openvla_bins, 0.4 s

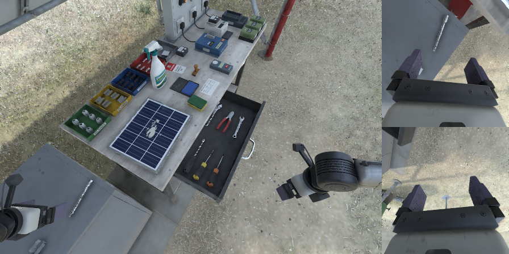R 332 194 556, 0 52 85, 96 -25 16, 94. L -440 248 535, 4 13 99, 100 5 -5, 94. Base. Camera 1681, 0 -52 -85

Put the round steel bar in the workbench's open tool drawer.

128 128 128 128 128 128 255 117 144 154 177 145 145 184 128 128 128
